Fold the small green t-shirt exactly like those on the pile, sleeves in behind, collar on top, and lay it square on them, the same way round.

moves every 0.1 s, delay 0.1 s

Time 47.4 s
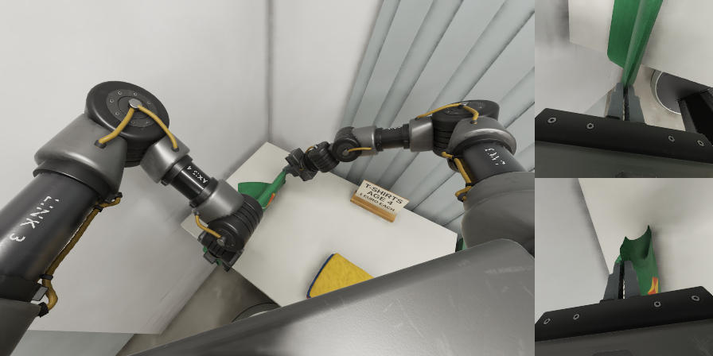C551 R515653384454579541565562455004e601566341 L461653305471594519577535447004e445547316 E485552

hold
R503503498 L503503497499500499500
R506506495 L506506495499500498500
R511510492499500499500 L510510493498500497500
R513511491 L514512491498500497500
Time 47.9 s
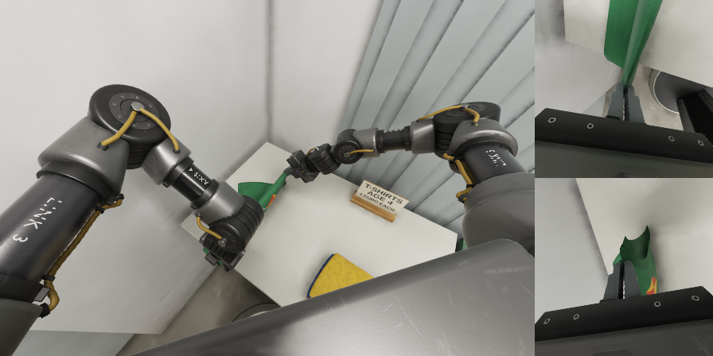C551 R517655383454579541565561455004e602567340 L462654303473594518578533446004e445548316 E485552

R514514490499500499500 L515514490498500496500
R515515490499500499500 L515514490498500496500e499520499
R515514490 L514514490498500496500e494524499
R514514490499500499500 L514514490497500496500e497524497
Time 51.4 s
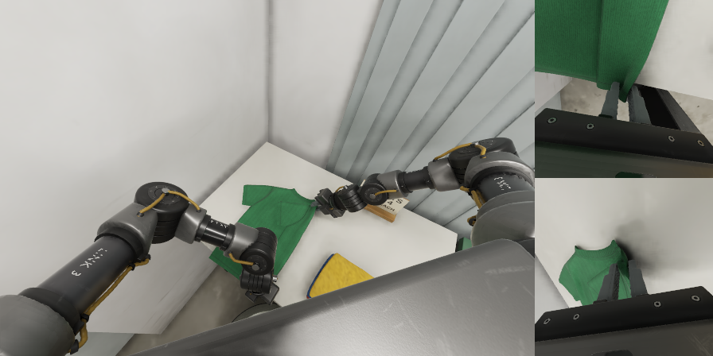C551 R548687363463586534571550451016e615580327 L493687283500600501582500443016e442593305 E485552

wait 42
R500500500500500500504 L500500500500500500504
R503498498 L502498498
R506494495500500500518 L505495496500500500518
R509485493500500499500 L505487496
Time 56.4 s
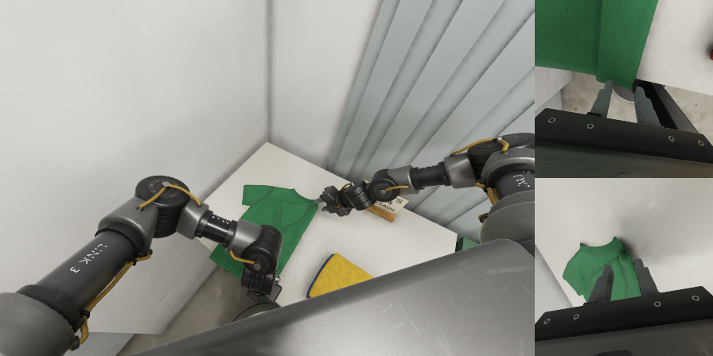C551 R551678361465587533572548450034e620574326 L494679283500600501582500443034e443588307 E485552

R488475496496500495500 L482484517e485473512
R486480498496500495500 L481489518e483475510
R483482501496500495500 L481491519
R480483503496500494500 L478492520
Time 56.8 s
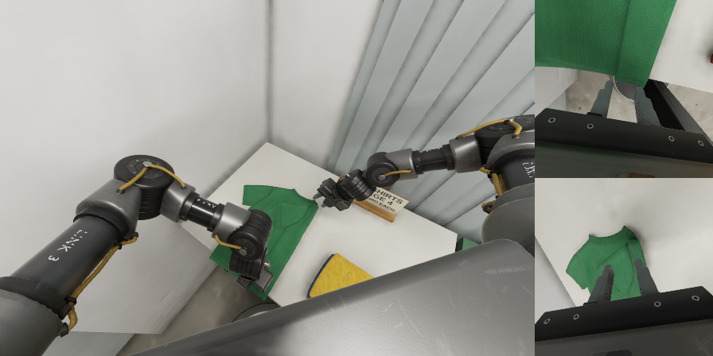C551 R547667359470591529575541448034e618566330 L488672290500600501582500443034e437578311 E485552

R476484506496500494500 L476493522
R472487508496500494500 L472495524
R470490509496500494500 L471497525
R473494509497500495500 L475498521
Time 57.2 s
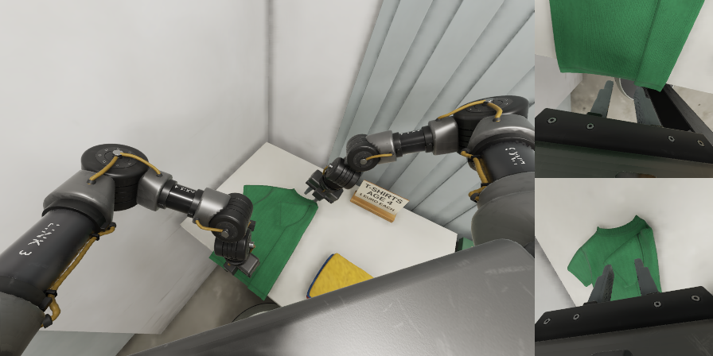C551 R538661361478594525578532446034e606562339 L478669299500600501582500443034e425573312 E485552

R478497507498500496500 L480498517
R487499504 L488499510
hold
hold
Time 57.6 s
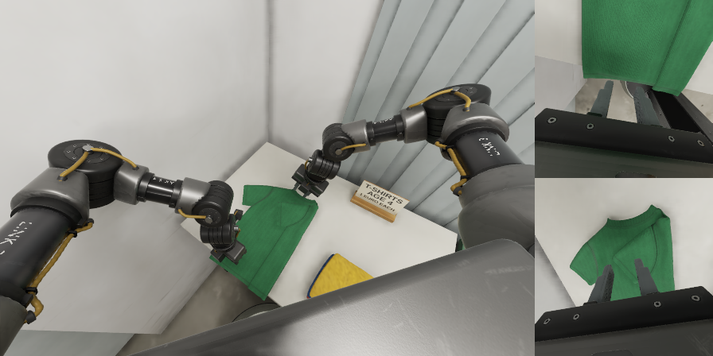C551 R529659364483596522580526445034e594560345 L469668305500600500582500443034e416570311 E485552

hold
R500500500 L500500500
B500500503
B500500514
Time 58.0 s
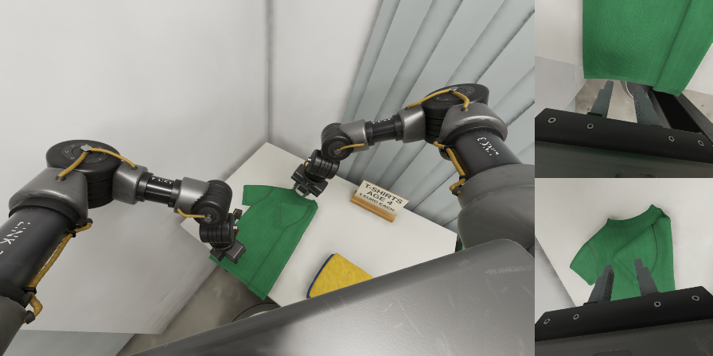C551 R528659364483596522579526445034e593560345 L469668306500600500582500443034e416570312 E485552

L500500500 B500500532
B500500549
R497499500 B500500560
L497500499 B500500561
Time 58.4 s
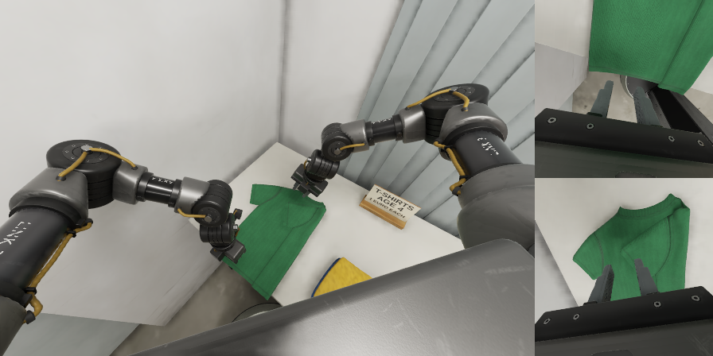C551 R528660364483596522579527445034e593560345 L468668306500600500582501443034e415570311 E485552

B500500556
R501500499 B500500542
B500500523
L503499500
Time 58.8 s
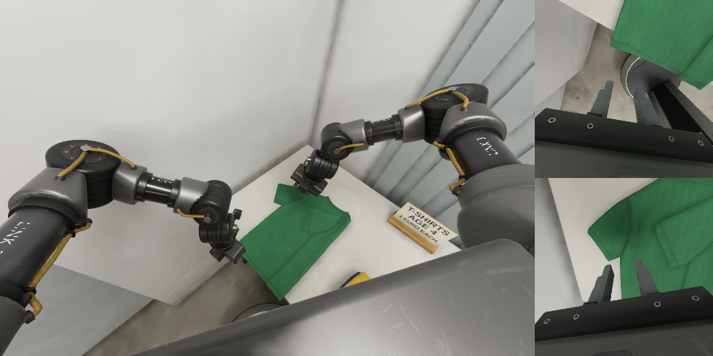C551 R529659364483596522580526445034e594560345 L469668306500600500582500443034e416570311 E485552

R503500500 L503500501
R502500500
hold
hold
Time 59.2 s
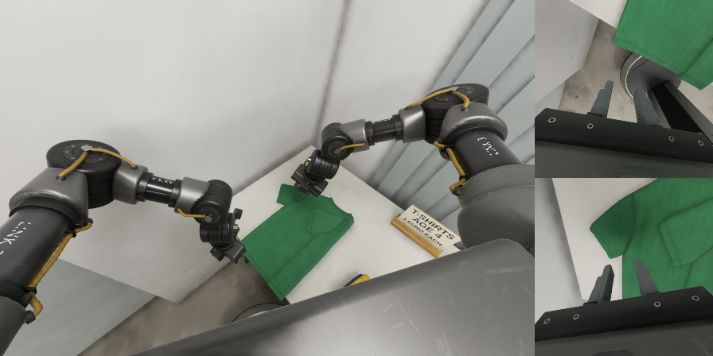C551 R528659364483596522579526445034e593560345 L469668306500600500582500443034e415570311 E485552

R496501506499502498500 L503500506500502500500
R494504514497505496500 L508501513500505500500
R491509523496508493500 L512504521500508500500
R489513528494510491500 L513507525500510500500
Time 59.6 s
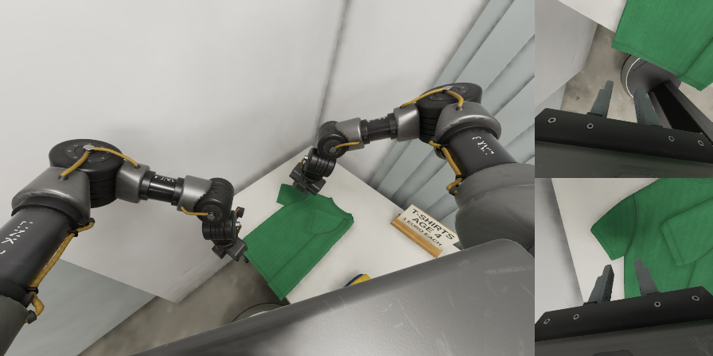C551 R527660367486597521578523443034e589560347 L470668309500600501581500441034e417570312 E485552

R488516528494511490500 L513509526500511500500
R489518526494511490500 L513511523500510500500
R491520522495510491500 L511512518500509500500
R492522520495508493500 L511514516500508500500
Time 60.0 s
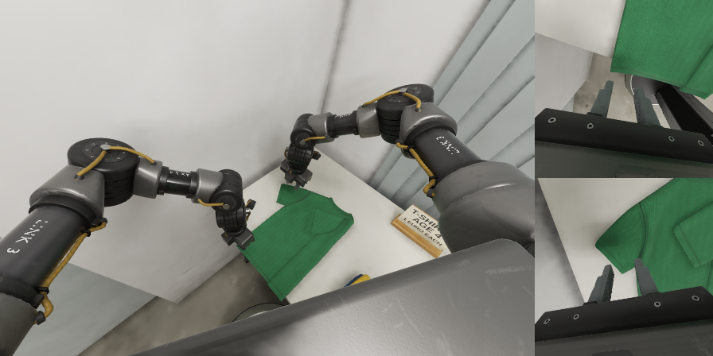C551 R523667377501599513571508430034e570564349 L476672318500600500571500430034e425570313 E485552

R493526517497505496500 L509517513500505500500
R493530515 L507520512
R495527512501500499500 L505518508
R497521508 L503515505
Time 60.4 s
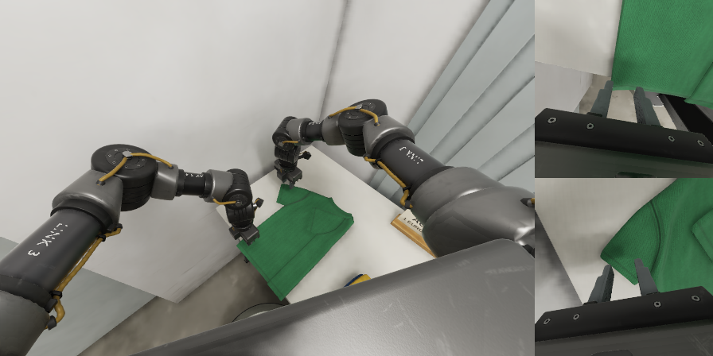C551 R520677384509599507565500424034e552573348 L479679324500600499566500425034e431575312 E485552

R498511504 L502508502
hold
hold
hold
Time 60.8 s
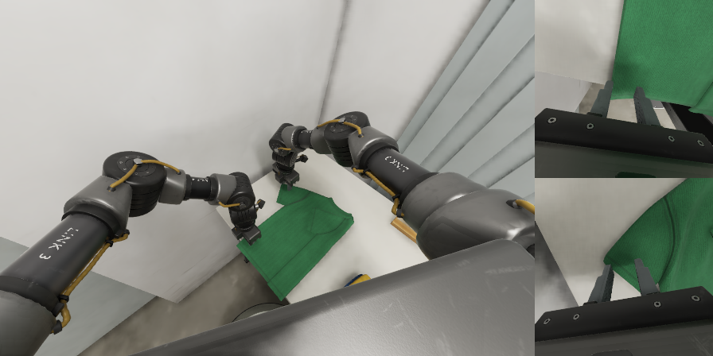C551 R519683387509599508566500425034e547578345 L480683326500600500566500425034e433577312 E485552

R500503501 L500502500
R500506501 L500505500500500500497
R499509500 L500509499e501509497
R499510501 L500511500e501511496
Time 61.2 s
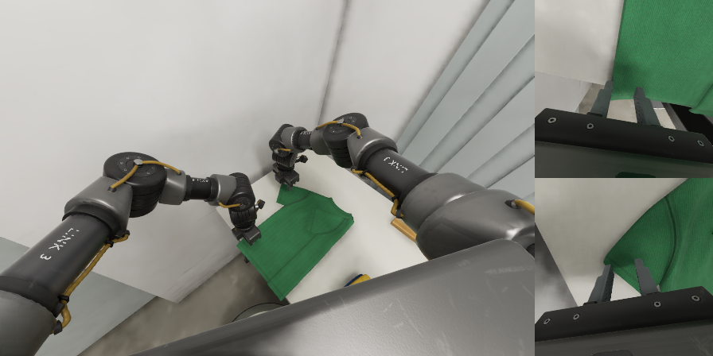C551 R519684387509599508566500425034e546579345 L480684326500600500566500425034e433578311 E485552

R499512500 L500513500e500513495
R500512500 L500512500e501512495
R501510500 L500510499e499512495
R500507500 L500507500e499510495
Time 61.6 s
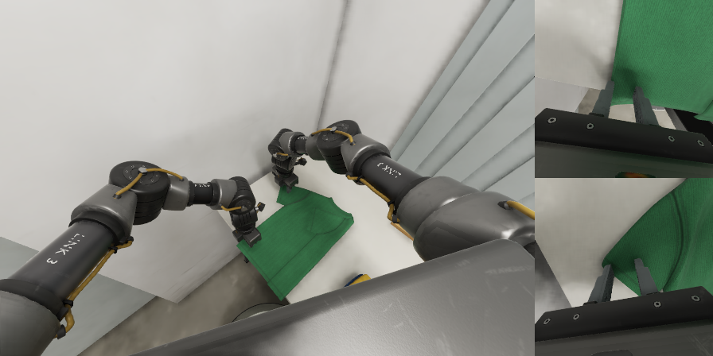C551 R518688387509599508566500425034e543583343 L480689326500600500566500425031e434583310 E485552

R499504500 L500505500500500500497
hold
R500502500
L500502500500500500490
